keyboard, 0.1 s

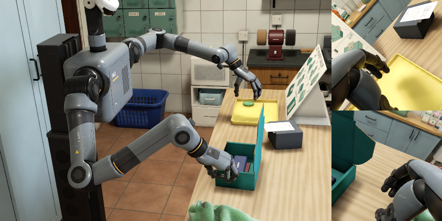R 136 725 1154, 9 95 30, 96 0 -30, 32, tips 17 22 123, 26 71 125, 6 71 124, -13 40 67. L 336 732 1847, 1 100 0, -86 1 51, 76, tips 17 0 124, 28 -93 125, 6 -93 125, -17 -93 121. Base. Camera 1688, -2 39 92, 100 5 0

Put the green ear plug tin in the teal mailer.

L> d5 f2 w22 e1
